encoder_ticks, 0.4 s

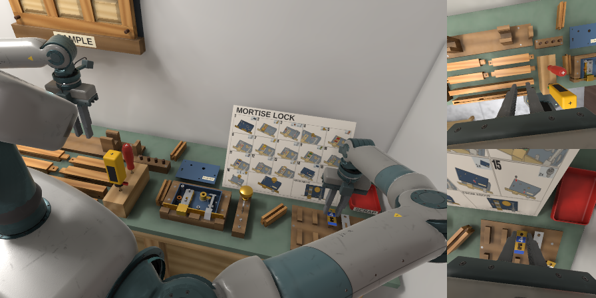R joints 96 43 -115 75 100 -71 12, 702 -386 41, 0 0 -100, 28 -96 0, 27. L joints 130 72 -117 129 -74 92 70, 426 385 232, -1 0 -100, 28 -96 0, 24. Torso joints 689. Base. Camera -41 -332 805, 69 34 -64, 47 -88 5
3141,2541,737,2896,3191,1242,2185,27,3525,2872,716,3517,1207,3091,2849,24,689,0,0,2048

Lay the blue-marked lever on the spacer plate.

3208,2536,748,2999,3195,1190,2290,23,3526,2872,716,3516,1208,3092,2848,24,688,0,0,2048
